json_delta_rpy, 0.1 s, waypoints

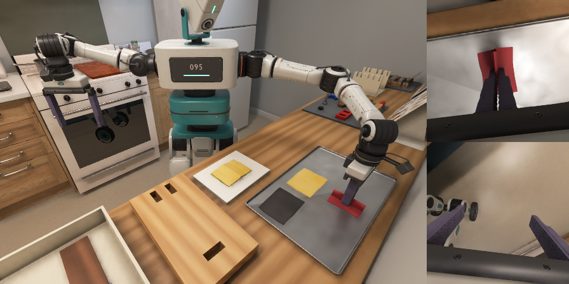R 316 -410 197, 0 0 -100, 0 -100 0, 128. L 509 501 18, 0 0 -100, 67 -74 0, 4. Base. Camera 1004 86 565, -84 -2 -55, -2 100 -1

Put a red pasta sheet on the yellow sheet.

{"right": {"position": {"x": 0.0, "y": 0.1, "z": -0.7}}, "left": {"position": {"x": -1.7, "y": -2.7, "z": 21.8}, "rotation": {"roll": 0.3, "pitch": 0.0, "yaw": -0.1}, "grip": 0.05}, "base": {"forward": -0.3, "left": 0.0, "turn_left": 0.0}}
